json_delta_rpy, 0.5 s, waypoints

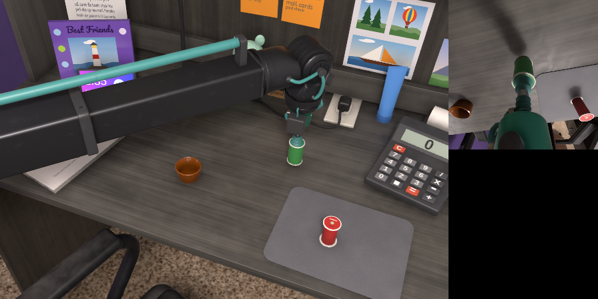R 779 -694 76, 0 0 -100, 0 -100 0, 0. Camera 62 -827 738, 67 27 -69, 38 -93 0

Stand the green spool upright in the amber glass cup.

{"arm": {"position": {"x": -40.9, "y": 80.7, "z": 33.9}, "rotation": {"roll": 0.0, "pitch": -0.1, "yaw": 0.0}}}
